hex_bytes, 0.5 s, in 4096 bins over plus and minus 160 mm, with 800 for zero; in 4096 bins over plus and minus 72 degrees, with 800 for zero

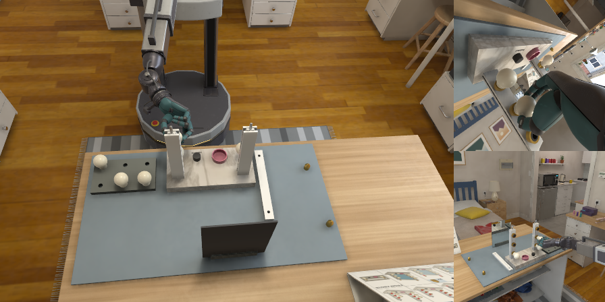R -122 810 596, 4 -6 -100, 93 37 1, 37, tips 14 17 122, 24 69 122, 6 69 123, -8 30 72, -17 31 64. Base. Camera 973, 4 83 56, 100 -5 0

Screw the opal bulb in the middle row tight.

7D87EC808852863E78C4080F8497E78017E17FB7F97D97F28057E87B08077FD7DD800800800
